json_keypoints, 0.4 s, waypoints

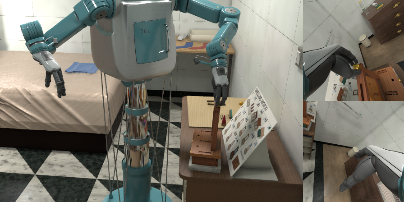R 189 -540 395, -1 1 -100, 100 -1 -1, 96, tips 15 -12 123, 21 106 124, 4 106 125. L 518 3 309, 2 -2 -100, -84 54 -3, 21, tips 14 -28 125, 24 -64 125, 6 -64 125. Base. Camera 1310 -1065 832, -69 62 -38, 66 75 1
{"right": {"points": [189.7, -541.0, 515.4, 131.1, -539.7, 395.7, 247.1, -540.8, 395.1], "thumb": [15.0, -12.0, 123.1], "index": [21.2, 105.7, 124.2], "middle": [4.0, 106.3, 125.3]}, "left": {"points": [515.1, 5.1, 428.5, 500.9, 13.9, 307.9, 535.2, -8.2, 309.2], "thumb": [14.3, -28.4, 124.5], "index": [24.2, -63.8, 125.3], "middle": [6.1, -64.4, 125.1]}, "base": [0.0, 0.0, 0.000]}

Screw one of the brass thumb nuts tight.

{"right": {"points": [189.9, -540.9, 515.1, 131.3, -539.6, 395.4, 247.3, -540.7, 394.8], "index": [21.2, 105.6, 124.3]}, "left": {"points": [516.4, 2.2, 429.2, 495.1, -0.3, 308.5, 544.7, 4.6, 310.0], "thumb": [15.3, -24.5, 124.5], "index": [24.3, -69.3, 125.3], "middle": [6.1, -68.0, 125.0]}, "base": [0.1, -0.1, 0.000]}
